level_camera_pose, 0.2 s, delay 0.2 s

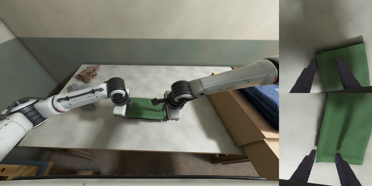R 145 491 265, 0 98 19, 3 -19 98, 52. L -81 490 280, 0 98 19, 12 -19 98, 52. Base. Head 0 49. Camera 1333, 0 75 66, 100 0 0
R536623316500598519503481598052 L480622320500598519512481598052 B500500500 E500500

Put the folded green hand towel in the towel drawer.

R537628317500599515503485599052 L480628321500599516512484598052
